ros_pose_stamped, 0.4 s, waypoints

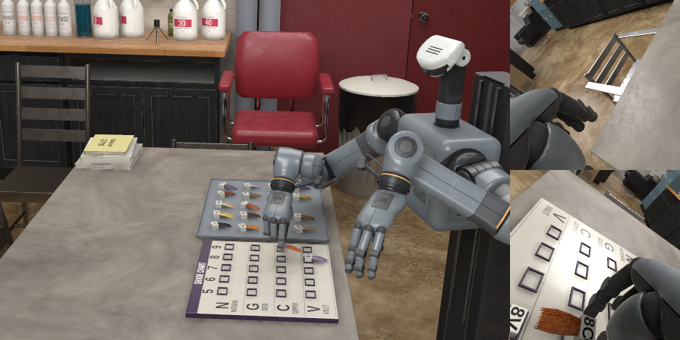R 486 -5 822, 1 4 -100, 51 86 4, 11, tips 17 27 124, 25 64 124, 6 45 63, -14 43 56. L 434 443 1003, 0 0 -100, -71 -70 0, 96, tips 17 13 122, 29 -106 123, 6 -107 125, -18 -107 121. Base. Camera 944 1599 1633, -22 -91 -34, -97 22 2
right_pose: {position: {x: 0.4862, y: -0.0052, z: 0.8217}, orientation: {x: 0.266, y: 0.964, z: 0.021, w: 0.001}}
right_gripper: {position: 0.0106}
right_thumb: {thumb_x: 0.0167, thumb_y: 0.0272, thumb_z: 0.1236}
right_index: {index_x: 0.0250, index_y: 0.0638, index_z: 0.1245}
right_middle: {middle_x: 0.0056, middle_y: 0.0449, middle_z: 0.0634}
right_ring: {ring_x: -0.0136, ring_y: 0.0431, ring_z: 0.0563}
left_pose: {position: {x: 0.4340, y: 0.4426, z: 1.0029}, orientation: {x: -0.922, y: 0.388, z: 0.001, w: 0.000}}
left_gripper: {position: 0.0960}
left_thumb: {thumb_x: 0.0170, thumb_y: 0.0127, thumb_z: 0.1220}
left_index: {index_x: 0.0291, index_y: -0.1060, index_z: 0.1235}
left_middle: {middle_x: 0.0056, middle_y: -0.1069, middle_z: 0.1246}
left_ring: {ring_x: -0.0180, ring_y: -0.1070, ring_z: 0.1210}
base: {forward: 0.0000, left: 0.0000, turn_left: 0.000}

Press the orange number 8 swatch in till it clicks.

right_pose: {position: {x: 0.4854, y: -0.0039, z: 0.7964}, orientation: {x: 0.259, y: 0.966, z: 0.021, w: 0.001}}
right_gripper: {position: 0.0000}
right_thumb: {thumb_x: 0.0193, thumb_y: 0.0387, thumb_z: 0.1211}
right_index: {index_x: 0.0242, index_y: 0.0533, index_z: 0.1217}
right_middle: {middle_x: 0.0056, middle_y: 0.0449, middle_z: 0.0642}
right_ring: {ring_x: -0.0135, ring_y: 0.0432, ring_z: 0.0562}
left_pose: {position: {x: 0.4341, y: 0.4425, z: 1.0029}, orientation: {x: -0.922, y: 0.388, z: 0.001, w: 0.000}}
